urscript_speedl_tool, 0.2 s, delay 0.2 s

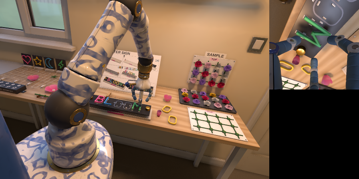R 74 465 718, 0 100 0, 14 0 99, 63, tips 0 -39 147, 34 20 147, -34 20 147. Base. Camera 550, 4 48 88, 100 -8 0

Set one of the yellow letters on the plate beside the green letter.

speedl(in_tool([-0.082, -0.008, -0.043, -0.52, -0.06, 1.26]), a=5)
rq_move(202)
set_thumb([0.000, 0.017, 0.000])
set_index([-0.015, -0.008, 0.000])
set_middle([0.013, -0.008, 0.000])
set_base([0.000, 0.000, 0.00])
